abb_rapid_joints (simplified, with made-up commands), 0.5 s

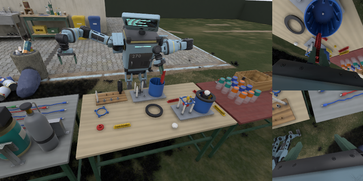R joints 67 119 -52 87 109 -90 -25, 223 -709 329, 0 0 -100, 0 -100 0, 110. L joints 125 25 -97 119 -101 98 -57, 450 109 281, 40 24 -88, -51 86 0, 13. Torso joints 459. Base. Camera 1400 -396 833, -77 22 -59, 24 97 4
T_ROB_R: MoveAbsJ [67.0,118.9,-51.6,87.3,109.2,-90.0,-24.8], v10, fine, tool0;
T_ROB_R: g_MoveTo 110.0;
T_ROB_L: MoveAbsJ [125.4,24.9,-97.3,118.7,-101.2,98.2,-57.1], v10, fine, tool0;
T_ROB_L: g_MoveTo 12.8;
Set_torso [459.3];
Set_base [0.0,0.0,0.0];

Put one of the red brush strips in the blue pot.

T_ROB_L: MoveAbsJ [124.5,24.9,-98.1,118.5,-102.6,97.5,-57.3], v20, fine, tool0;
T_ROB_L: g_MoveTo 8.0;
